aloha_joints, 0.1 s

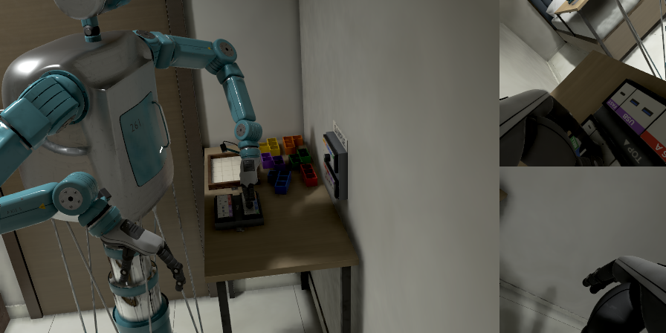R joints -47 46 40 144 47 -66 20, 276 -391 236, 0 0 -100, 100 0 0, 96, tips 15 -12 123, 21 106 124, 4 106 125. L joints 68 59 -118 104 94 -16 -48, 318 229 55, -1 2 -100, -24 97 3, 10, tips 16 -29 124, 15 -64 125, 7 -44 66. Torso joints 418. Base. Camera 683 -1116 841, -23 87 -43, 97 21 -8
[1.191, 1.036, -2.064, 1.813, 1.647, -0.281, -0.834, 0.11, 0.016, -0.029, 0.124, 0.015, -0.064, 0.125, 0.007, -0.044, 0.066, -0.822, 0.797, 0.699, 2.506, 0.826, -1.144, 0.344, 1.00, 0.015, -0.012, 0.123, 0.021, 0.106, 0.124, 0.004, 0.106, 0.125, 0.418, 0.000, 0.000, 0.000]

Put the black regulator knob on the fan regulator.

[1.191, 1.036, -2.064, 1.812, 1.646, -0.280, -0.834, 0.11, 0.016, -0.028, 0.124, 0.015, -0.065, 0.125, 0.007, -0.044, 0.065, -0.822, 0.796, 0.699, 2.506, 0.826, -1.144, 0.344, 1.00, 0.015, -0.012, 0.123, 0.021, 0.106, 0.124, 0.004, 0.106, 0.125, 0.418, 0.000, 0.000, 0.000]
